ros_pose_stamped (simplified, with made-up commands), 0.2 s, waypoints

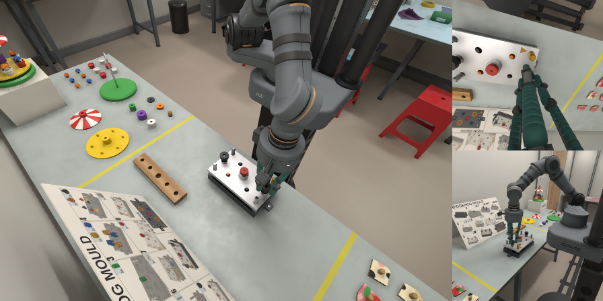R 363 173 100, 1 0 -100, -81 59 -1, 29. Base. Camera 694 293 657, -48 -41 -78, -67 74 3
pose: {position: {x: 0.3631, y: 0.1728, z: 0.0996}, orientation: {x: -0.454, y: 0.891, z: -0.001, w: 0.004}}
gripper: {position: 0.0287}
base: {forward: 0.0000, left: 0.0000, turn_left: 0.000}

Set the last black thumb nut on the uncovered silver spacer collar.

pose: {position: {x: 0.3631, y: 0.1728, z: 0.0989}, orientation: {x: -0.511, y: 0.860, z: -0.001, w: 0.004}}
gripper: {position: 0.0430}
